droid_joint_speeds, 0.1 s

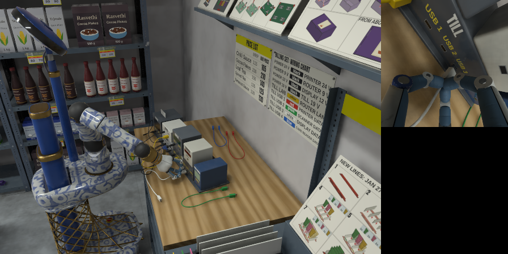R joints 115 34 63 116 24 21 -21, 409 -377 883, 72 -7 -69, 29 -88 38, 1, tips 0 -9 134, 5 3 131, -8 6 134. Torso joints 396. Base. Camera -66 -1529 1790, 37 80 -46, 90 -43 -2

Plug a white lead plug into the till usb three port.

[-0.02, 0.00, 0.02, 0.04, 0.05, -0.12, 0.03, 1.00, 0.000, -0.018, 0.020, 0.024, 0.012, 0.025, -0.025, 0.011, 0.024, 0.000, 0.000, 0.000, 0.00]
